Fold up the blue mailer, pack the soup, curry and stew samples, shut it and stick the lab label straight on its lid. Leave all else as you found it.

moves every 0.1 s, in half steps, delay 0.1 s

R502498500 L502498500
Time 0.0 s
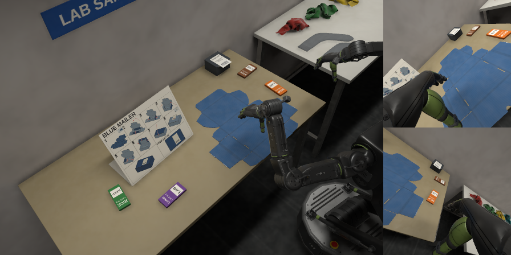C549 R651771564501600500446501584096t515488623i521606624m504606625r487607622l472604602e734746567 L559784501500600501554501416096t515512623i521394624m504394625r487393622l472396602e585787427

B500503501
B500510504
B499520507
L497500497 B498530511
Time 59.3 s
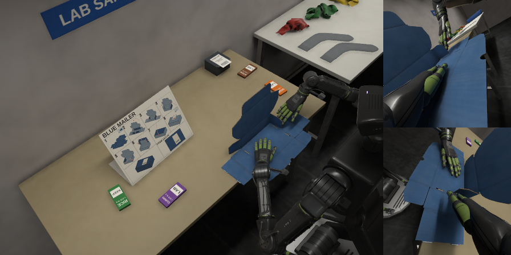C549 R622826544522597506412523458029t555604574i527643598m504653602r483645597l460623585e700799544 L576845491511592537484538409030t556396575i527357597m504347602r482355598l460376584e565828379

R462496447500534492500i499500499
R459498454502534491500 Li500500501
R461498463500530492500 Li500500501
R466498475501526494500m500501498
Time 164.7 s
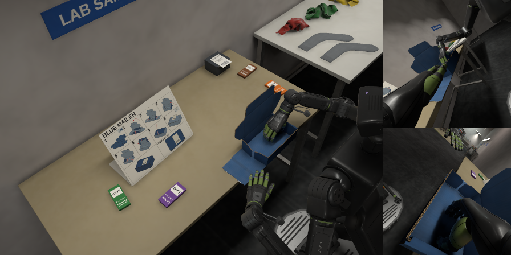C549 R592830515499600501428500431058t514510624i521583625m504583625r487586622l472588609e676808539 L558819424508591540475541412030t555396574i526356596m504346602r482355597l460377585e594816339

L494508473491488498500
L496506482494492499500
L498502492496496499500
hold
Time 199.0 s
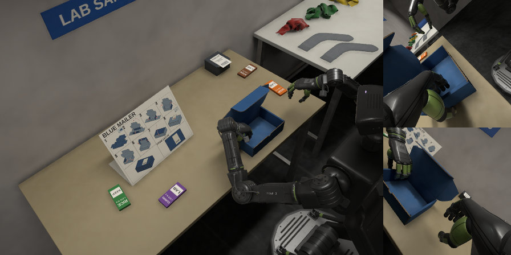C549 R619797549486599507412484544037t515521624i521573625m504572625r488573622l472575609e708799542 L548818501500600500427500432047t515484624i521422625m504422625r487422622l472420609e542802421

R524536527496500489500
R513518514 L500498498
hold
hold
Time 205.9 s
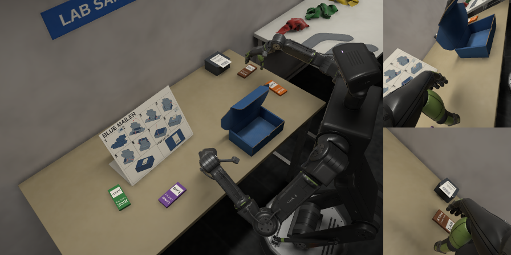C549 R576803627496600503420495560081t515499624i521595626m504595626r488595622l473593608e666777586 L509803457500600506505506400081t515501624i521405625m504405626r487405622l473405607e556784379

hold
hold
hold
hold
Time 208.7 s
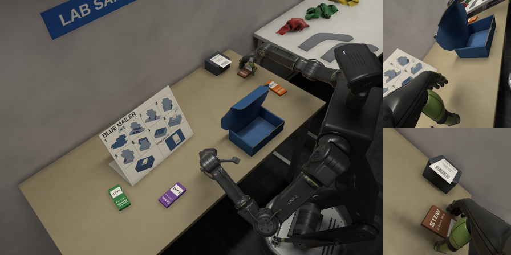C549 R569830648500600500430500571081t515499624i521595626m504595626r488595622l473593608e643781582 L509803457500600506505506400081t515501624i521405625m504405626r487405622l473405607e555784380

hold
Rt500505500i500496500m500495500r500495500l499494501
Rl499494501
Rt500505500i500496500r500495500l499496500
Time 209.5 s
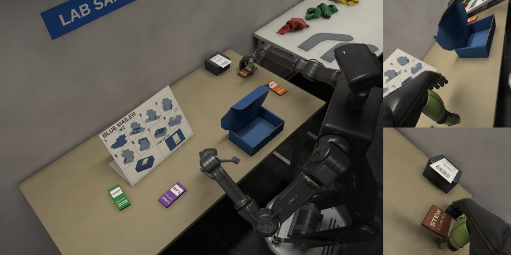C549 R569831648500600500430500571064t515508624i521587626m504587625r488586622l473582611e643781582 L509803457500600506505506400081t515501624i521405625m504405626r487405622l473405607e555784380

Rt500505500i500496500m500495500r500495500l499503498
Rt500505500i500496500m500495500r500495500l499508498
Rt500504500i500495500m500495500r500495500
Rt500499500i500495500m500495500r500501500
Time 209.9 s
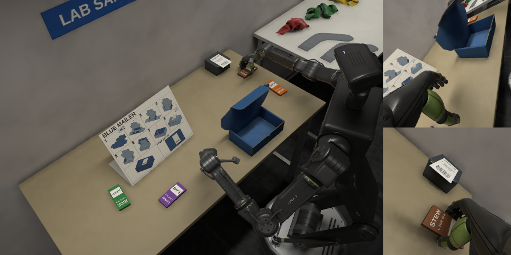C549 R569831648500600500430500571056t516511624i521582626m504582625r488581622l473588610e643781582 L509803457500600506505506400081t515501624i521405625m504405626r487405622l473405607e555784380

Ri500495500m501500500
Rt500506500i500499500m500499500r500499500
Rt500515499i500497500m500498500
Rt501521497i500493499m500496499l500499500
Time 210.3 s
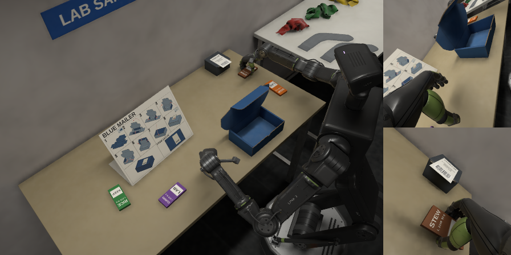C549 R569831648500600500430500571055t516511625i521581626m504581626r488581622l472590609e643781582 L509803457500600506505506400081t515501624i521405625m504405626r487405622l473405607e555784380

Rt501520497i500491499m500495499r500497500
Rt500520497i500489498m500493498 L500498498
Rl500498500 L497498497500498500500
Rt500519497m500493499 L481502490500490500500
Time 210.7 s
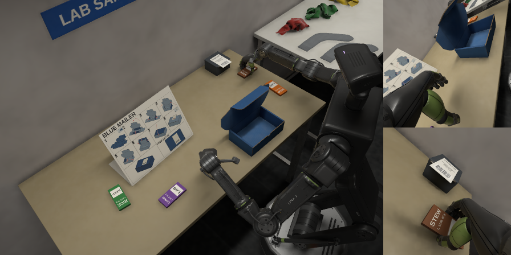C549 R569831648500600500430500571053t516513624i521581625m504581625r488581622l472589609e643781582 L509803457500600506505506400081t515501624i521405625m504405626r487405622l473405607e555784380

L455508479498478500500
L434512469498466498500
Rl500499500 L421514464498460498500
L414516461496456501500
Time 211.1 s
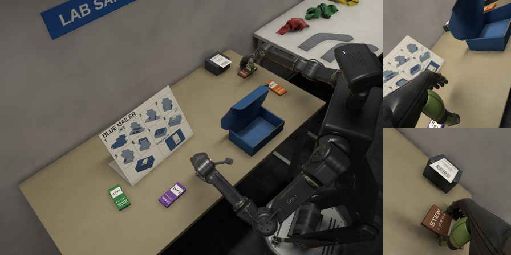C549 R569831648500600500430500571053t516513624i521581625m504581625r488581622l473587609e643781582 L495806451500600504529504404081t515501624i521405625m504405626r487405622l473405607e554783381

L412514462496456501500
R502498500l500499500 L412514462496456501500
L412514462496456501500
R502492498 L423512465496462501500
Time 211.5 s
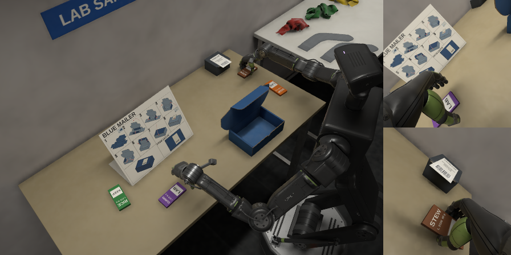C549 R569831648500600500430500571053t516513624i521581625m504581625r488581622l473585609e643781582 L475810443501600501559501419081t515501624i521405625m504405626r487405622l473405607e550781385

R502480498 L443508473496470501500
R504458499i499490499r500497499l500499500 L468504484498482502500
R504432499 L488500492
R502424498
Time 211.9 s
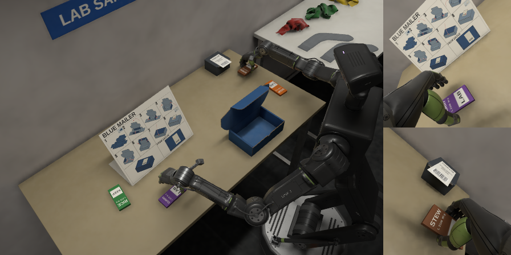C549 R569823648500600500430500571053t516513624i521581625m504581625r487581621l473584609e645779583 L466811439500600500570500429081t515501624i521405625m504405626r487405622l473405607e548780389

R502434498
R502456498 L502498500500498500500
Rt499519497l500499500
R502494500
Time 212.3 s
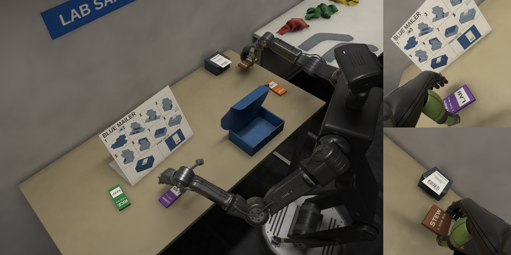C549 R569813648500600500430500571053t516513624i520581625m504581625r487581621l473584609e645776585 L466811439500600500571500429081t515501624i521405625m504405626r487405622l473405607e548780389

hold
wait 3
L501498496
hold
hold
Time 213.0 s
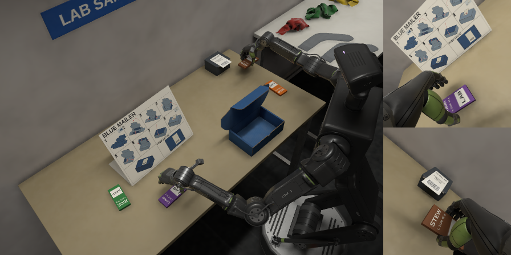C549 R569813648500600500430500571053t516513624i520581625m504581625r487581621l473583609e645776585 L466811439500600500571500429081t515501624i521405625m504405626r487405622l473405607e548780389

hold
L500510498
L498526498
L494542499500498500500
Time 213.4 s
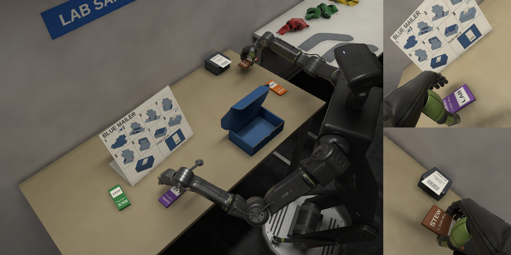C549 R569813648500600500430500571053t516513624i520581625m504581625r487581621l473583609e645776585 L465814439500600500571500429081t515501624i521405625m504405626r487405622l473405607e548781389

L491554498500496500500
L494554499
L498548498
L502534498
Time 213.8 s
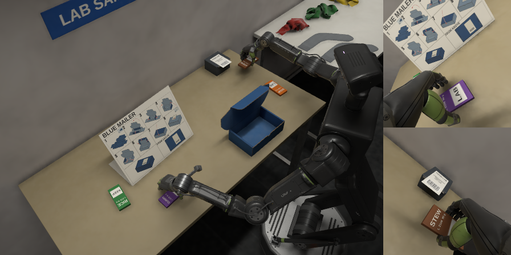C549 R569813648500600500430500571053t516513624i520581625m504581625r487581621l473583609e645776585 L463826439501600500572500430081t515501624i521405625m504405626r487405622l473405607e549784392

L502520498
L502508498
hold
hold
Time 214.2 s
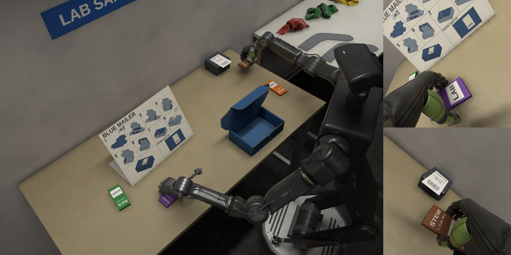C549 R569813648500600500430500571053t516513624i520581625m504581625r487581621l473583609e645776585 L463829439500600500572500430081t515501624i521405625m504405626r487405622l473405607e549785393

Lt500495500i500505500m500504500r500505500l500505502
hold
Lt500495500i500505500m500504500r500505500l500505502
Rt498519497i501490499l499499500 Lt500495500i500505500m500505500r500505500l500505501
Lt500495500i500505500m500505500r500505500
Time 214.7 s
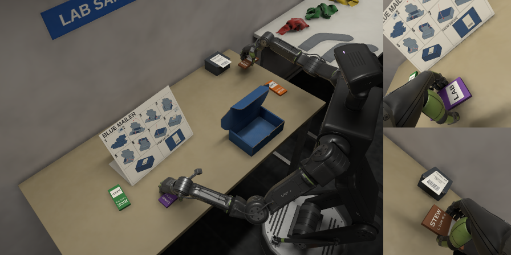C549 R569813649500600500430500571053t516513624i520581625m504581625r487581621l473583609e645776585 L463829439500600500572500430071t515496624i521411625m504409626r487411622l473411609e549785392

Lt500495500i500505500m500505500r500505500l500503500
Rr501497500l500499500 Lt500495500i500505500m500505500r500505500l500503500
Lt500496500i500505500m500505500r500505500l500503500
Lt500496500i500505500m500505500r500505500l500503500
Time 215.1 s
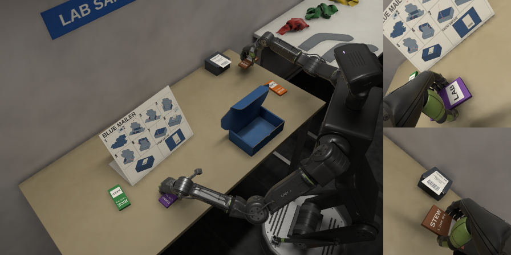C549 R569813648500600500430500571053t514513624i522580625m504581625r488581621l472582609e645776585 L463829439500600500572500430059t515490624i521417625m504415626r487417622l473416610e549785392

Lt500501500i500501500m500505500r500505500l499503500
Li500499500m500505500r501500500l499503500
Rt501519497i499490499l500499500 Lm500505500r500499500l500503500
Lt500498500i500501500m500501500r500501500l500503500
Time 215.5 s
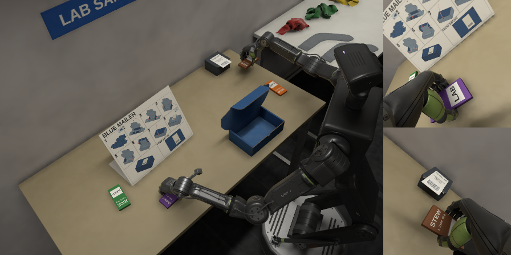C549 R569813648500600500430500571053t514513624i522580625m504581625r488581622l472581609e645776585 L463829439500600500572500430057t516491624i521418625m504420626r488420622l472420610e549785392

Lt500490500i500505500m500501500r500501500
Lt500483499i500509500m500503499r500502500
Lt501479498i500509499m500505499r500503500
R501496496r500497500l500499500 Lt501481498i500509499
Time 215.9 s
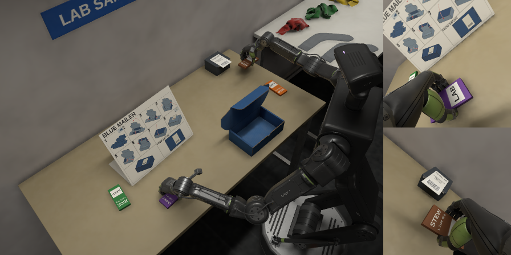C549 R569813648500600500430500571053t515513624i521581625m504581625r488581622l472581609e645776585 L464829438500600500572500430054t516489625i521420626m504420626r487420622l472422610e549785392

R503496493 Lt501480497i500511498m500508498l500502500
R508488482500496502500
R517476457503492503500 Lt500480497r500503499
R525466435503488503500t501519497l500498500 Li500510499m500507499
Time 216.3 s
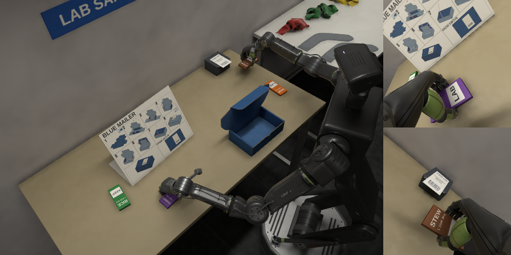C549 R570812646499600501428499570053t515513624i521581625m504581625r488581622l473580609e650777585 L463829439500600500572500430053t516489625i521421625m504421625r487421622l472424610e549785392

R528462422503484503500
R525464427503484503500
R521472444503488503500e546494504
R513482465500492502500
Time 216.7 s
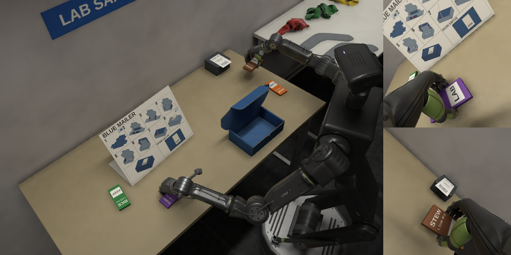C549 R575804630496600504421495561053t516513624i521581625m504581625r488581622l473578609e664778586 L464829438500600500572500430053t516488624i521420625m504420625r487421621l472424610e549785393

R507490484l500498500
L500494500
L500486500
L502466500
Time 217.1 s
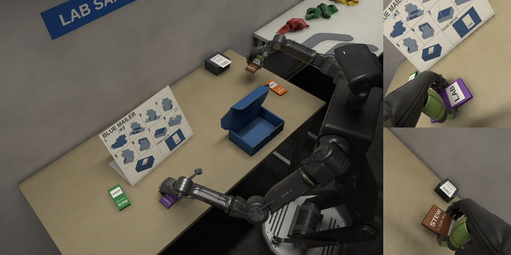C549 R576803627496600504420495559053t516513624i521581625m504581625r488581622l473576609e666778586 L463829439500600500572500430053t516488625i521420625m504420625r487421621l472424610e549785393

L502442498
L510426498
L522420499502500502500
L543426501503500503500
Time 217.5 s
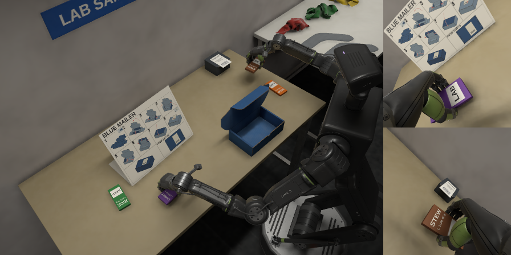C549 R576803627496600503420495559053t516513624i521581625m504581625r488581622l473576609e666778586 L465816439500600500572500430053t516488625i521420625m504420625r487421621l472424610e548781389

L570440503505498503500
L577458504505498503500
L562470503503500503500
L539480502502500502500
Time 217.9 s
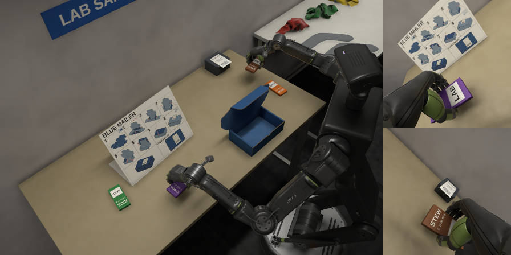C549 R576803627496600503420495559053t516513624i521581625m504581625r488581622l473576609e666778586 L478804439496600503572505431053t516488624i521420625m504420625r487421621l472424610e555782378

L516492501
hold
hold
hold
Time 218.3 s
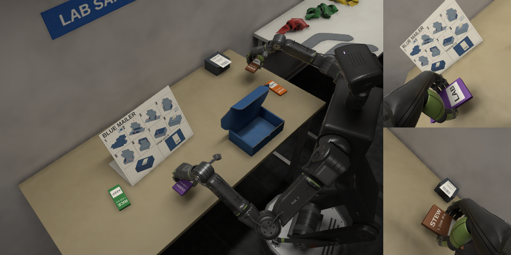C549 R576803628496600503420495559053t516513624i521581625m504581625r488581622l473576609e665778586 L481803440496600503573505431053t516488624i521420625m504420625r487421621l472424610e556782376

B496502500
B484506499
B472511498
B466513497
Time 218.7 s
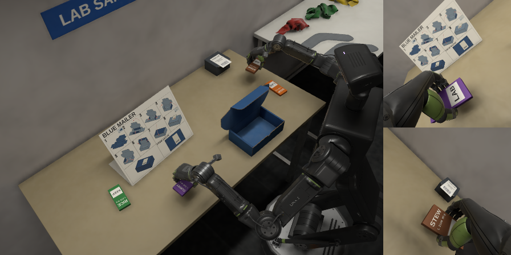C549 R578804625496600503420496560053t516513624i521581625m504581625r488581622l473576609e671778581 L484804438497600503572505431053t516488624i521420625m504420625r487421621l472424610e560782371

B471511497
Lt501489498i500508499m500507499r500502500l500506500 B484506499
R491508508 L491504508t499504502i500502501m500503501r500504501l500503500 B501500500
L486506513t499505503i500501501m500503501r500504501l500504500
